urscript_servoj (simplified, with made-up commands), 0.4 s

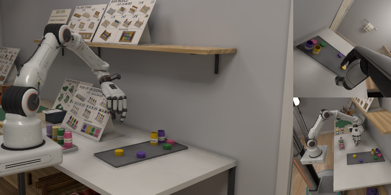R joints -32 38 83 -63 98 100, 613 190 162, -1 -3 -100, 6 -100 3, 30, tips 22 31 176, 22 102 178, 9 62 105, -14 57 94, -30 55 84. Torso joints 517. Base. Camera -337 -1416 626, 57 80 -19, 82 -58 1
servoj([-0.5583, 0.6684, 1.4517, -1.1066, 1.7133, 1.7457])
rq_move(199)
set_thumb([0.022, 0.031, 0.176])
set_index([0.022, 0.102, 0.178])
set_middle([0.009, 0.062, 0.105])
set_ring([-0.014, 0.057, 0.094])
set_little([-0.030, 0.055, 0.084])
set_torso([0.517])
set_base([0.000, 0.000, 0.0000])

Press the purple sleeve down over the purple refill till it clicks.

servoj([-0.4489, 0.7479, 1.3538, -1.1410, 1.4383, 1.5773])
rq_move(198)
set_thumb([0.021, 0.031, 0.176])
set_index([0.021, 0.102, 0.178])
set_base([0.000, 0.000, 0.0001])
